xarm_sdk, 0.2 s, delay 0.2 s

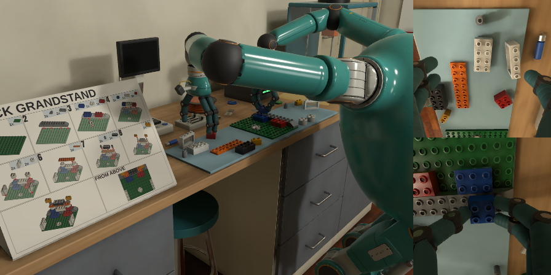R 501 -29 63, 0 -1 -100, 100 -2 0, 25, tips 0 -22 145, 12 21 146, -12 21 146. L 470 356 103, 1 0 -100, 100 -6 1, 106, tips 0 62 145, 12 -61 147, -12 -61 147. Base. Camera -319 1129 494, 65 -67 -37, -72 -70 0
right.set_servo_cartesian([501.3, -29.1, 63.5, -179.8, 0.4, 89.0])
right.set_gripper_position(172)
right.move_thumb(0.0, -21.6, 144.8)
right.move_index(11.5, 20.8, 146.2)
right.move_middle(-11.5, 21.1, 145.9)
left.set_servo_cartesian([469.6, 356.4, 102.8, 179.6, -0.2, 86.7])
left.set_gripper_position(716)
left.move_thumb(0.0, 62.0, 145.4)
left.move_index(11.5, -61.5, 146.9)
left.move_middle(-11.5, -61.1, 147.0)
base.move(0.0, 0.0, 0.0)

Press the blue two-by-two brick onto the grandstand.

right.set_servo_cartesian([502.3, -29.0, 60.1, -179.8, 0.3, 89.0])
right.set_gripper_position(71)
right.move_thumb(0.0, 3.1, 133.8)
right.move_index(11.5, -0.1, 138.3)
right.move_middle(-11.5, 1.6, 138.2)
left.set_servo_cartesian([469.5, 356.4, 102.8, 179.6, -0.2, 86.7])
left.set_gripper_position(621)
left.move_thumb(0.0, 58.0, 146.5)
left.move_index(11.5, -51.4, 146.9)
left.move_middle(-11.5, -51.2, 147.0)
base.move(-0.1, 0.1, 0.0)
